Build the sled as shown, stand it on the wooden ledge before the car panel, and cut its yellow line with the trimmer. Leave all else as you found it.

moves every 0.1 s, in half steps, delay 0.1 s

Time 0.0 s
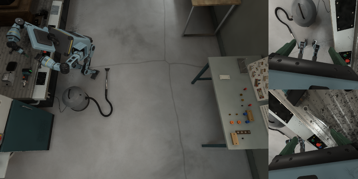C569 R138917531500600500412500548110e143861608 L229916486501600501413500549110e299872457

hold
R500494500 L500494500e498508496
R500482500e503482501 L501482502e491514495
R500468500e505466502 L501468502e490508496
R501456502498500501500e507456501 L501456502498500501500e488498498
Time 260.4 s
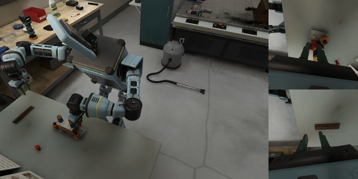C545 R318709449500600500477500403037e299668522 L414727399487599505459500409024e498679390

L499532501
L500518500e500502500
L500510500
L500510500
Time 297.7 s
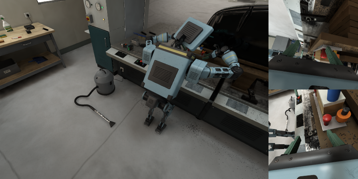C544 R707696588441565547562500579088e733676487 L660696624560565454561500579088e551677654

R464508513 L523506469
R486506527 L528506494
R508502524 L522504514
R516500522 L517500520
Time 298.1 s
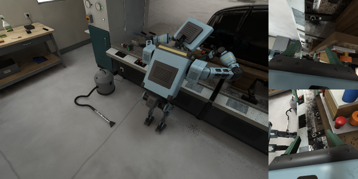C544 R700698588440565547562500579088e733677487 L662697617560565453561500579088e554677654

R516498522 L516498522
R517500524 L518498525
R518500523 L517500524
R511500514 L511500514
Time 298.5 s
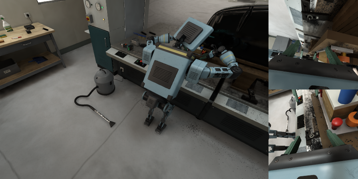C544 R703698592440565546561501579087e733677491 L665697621559565453562501579087e557678653

hold
hold
R492482485 L489480487
R483464468500502500500e499480470 L475462474503500499500
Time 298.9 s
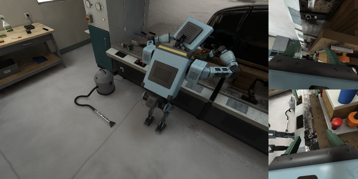C544 R704698594440565546561501579087e733678493 L666698622560565453562501579087e558678653

R488454462496512498500e498472461 L466460474509510500500e487468500
R499456463491522495500 L467466485517522502500
R509456464487528495500 L471468496521526502500
R516458465487530495500 L470470501523528503500
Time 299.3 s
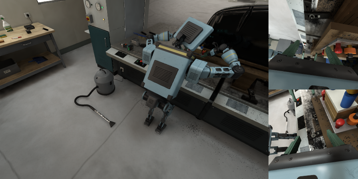C544 R702689587446568549568502573088e732673485 L660689618556568453568495574088e555672653

R513456466487530495500 L470468502523528503500
R509458464487532495522 L470468502523528503500
R506468471487532495500 L468472506523528503500
R504478479487530495500 L467476508521528502522
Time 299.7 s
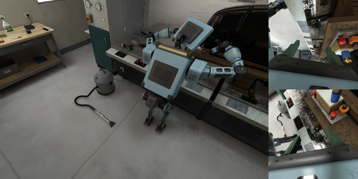C544 R705679579461575553584506554093e731668478 L653683618545577456582484556088e556667653

R503488486485530494500 L466478509521528502500
R501492489485532494500 L465482511523526503500
R500494491488532494500e496476503 L466486514523526503500
R503494490488530494500 L466488514523528503500
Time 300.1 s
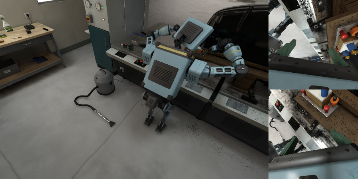C544 R706676575476582553595507532110e730664477 L646678621535585461591478534110e556662652

R503494490487530495500 L465490516523528503500
R501496489487532495500 L464494517523528503500
R501494489485532494500 L463498519523528503500e486484497
R499494488485532494500 L465496520523526503500
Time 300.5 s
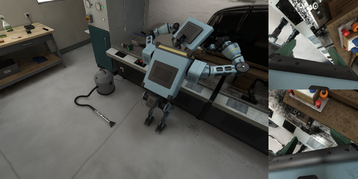C544 R706675573492587548600505507110e730659479 L638676624527592470596475509110e554659652

R499494488487530495500 L465496520523526503500
R499496488487530495500 L463496519524528501500
R499496488487532495500 L463498519524528501500
R497494487488532494500 L464498522523528503500
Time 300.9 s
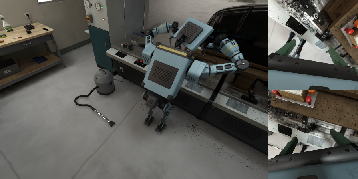C544 R706673570506592539599501483110e729654484 L630675629521596483596477484110e550657651

R497494487486530493500e493470523 L464496522523526503500
R497494487487528495500e491470522 L465496520523528503500e471482494
R499496493492518498500 L464496522523528503500e464476491
L465494520523526503500e461474489
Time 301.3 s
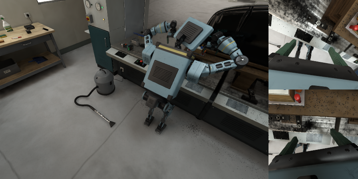C544 R705672568518595527592494461110e728648489 L622675634517598496590483461110e545655651

L467494521523526503500e461478489
L467494521523528503500e462490491
L465496520521528502500e467502494
L467496521521528502500e464506495
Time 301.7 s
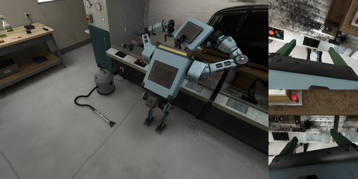C544 R706672567519595525591493458110e728648489 L614673638516598510580493440110e536651649

L467496521523526503500
L468494519521524502500
L480496512513516500500
hold
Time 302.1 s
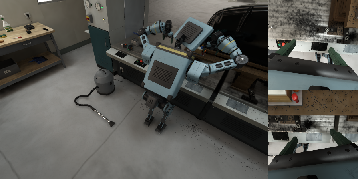C544 R705672567519595525591493458110e728648489 L607672643519595523566505425110e529652647

R500500500
hold
hold
hold
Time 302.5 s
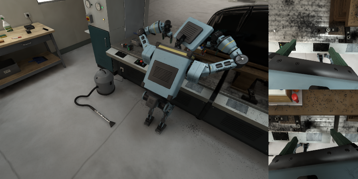C544 R705672567519595525591493458110e728648489 L606672643519595525564507424110e528653647

R498502499
hold
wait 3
B500502500
B500505500
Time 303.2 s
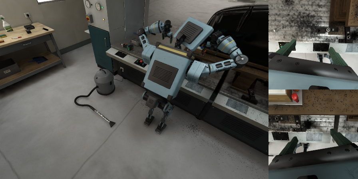C544 R705672567519595525591493458110e728648489 L606672643519595525564507424110e528653647

B500507500
B500509500
B500511499
B500513499
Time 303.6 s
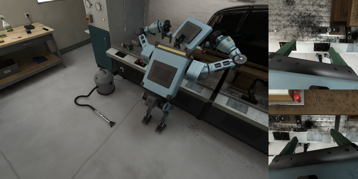C544 R703672569519595525591493458110e725648491 L604672645519595525564507424110e525653649

B500516499
B500518500
B500520500
B500522499
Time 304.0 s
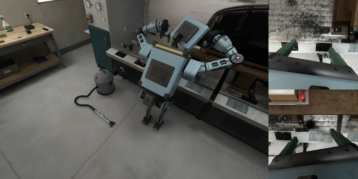C544 R698672573519595525591493458110e720648495 L599672649519595525564507423110e520653653

B500523499
B501525499
B501527499
R499500502 B500529499
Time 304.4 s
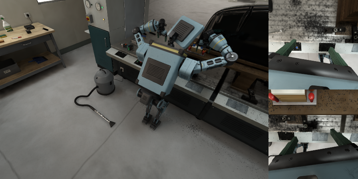C544 R690672579519595525590493458110e712648501 L591672655519595525564507423110e513653660

B500530499
B500531499
B500533499
B500534499
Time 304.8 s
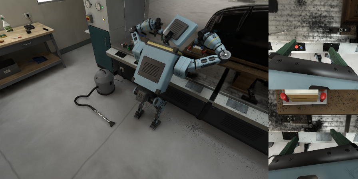C544 R679672587519595525590493458110e701648509 L581672664519595525564507423110e503653668

B500535499
B500537499
B501538499
B501538499
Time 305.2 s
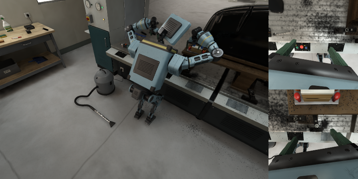C544 R667672596519595525590493457110e689648518 L569672673519595525563507423110e491653678

B500538498
B500539498
B500539499
B500539499
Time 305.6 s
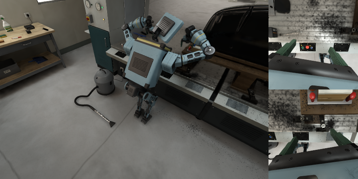C544 R654672606519595525590493457110e675648528 L556672684520595524563507423110e478653689

B500540499
B501540499
B501540498
B500539498
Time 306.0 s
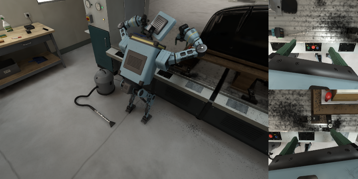C544 R640672617519595525590493457110e662648539 L543672695520595524563507422110e465653700

B500538499
B500538499
B500538499
B500537499
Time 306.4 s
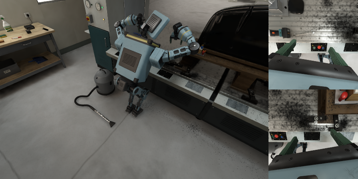C544 R627672627519595525590493456110e648648549 L530672705520595524562507422110e452653711

B501536499
B501535499
B500533499
B500532499
